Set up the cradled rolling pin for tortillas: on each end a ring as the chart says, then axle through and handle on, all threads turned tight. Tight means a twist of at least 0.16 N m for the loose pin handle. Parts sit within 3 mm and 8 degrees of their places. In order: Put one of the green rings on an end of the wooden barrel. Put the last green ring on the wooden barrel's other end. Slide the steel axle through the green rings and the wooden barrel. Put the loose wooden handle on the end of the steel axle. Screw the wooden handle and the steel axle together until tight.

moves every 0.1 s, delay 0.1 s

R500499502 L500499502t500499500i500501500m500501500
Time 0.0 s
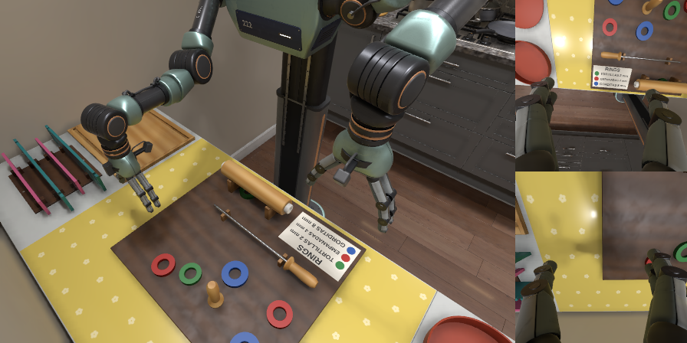C546 R415656384500600500578500437126t500425646i512574647m488574647e450601456 L539604337500600500422500563126t500575645i512426647m488426647e591508385

R494496509498502499500 L500499502500491500500t500491500i500509500m500509500
R484492519495506498500 L500499502500478500500t500488500i500512500m500512500
R478489528492510497500 L500498503500464500500t500489500i500511500m500511500
R477487534490512497500 L500498503500454500500t500492500i500511500m500511500
R480487535488513499500 L500498503500447500500t500493500i500511500m500511500
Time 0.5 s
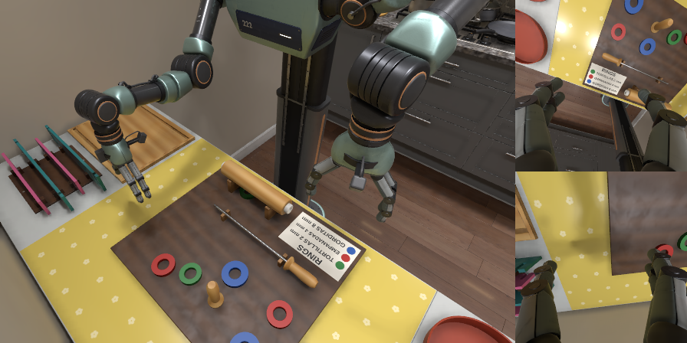C546 R408652392503600491570492429126t500425646i512574647m488574647e449608462 L539604337500600500404500528107t500563646i512439647m488439647e591508385

R488489532487512501500 L501499502500446500500t500494500i500511500m500511500
R493490529487512502500 L501499501500446500500t500494500i500511500m500511500
R496491527487512503500 L501499501500445499500t500494500i500511500m500511500
R498492526487511503500 L501499502500446499500t500493500i500504500m500504500
R499493526487511503500 L500499502500446500500t500492500i500504500m500504500
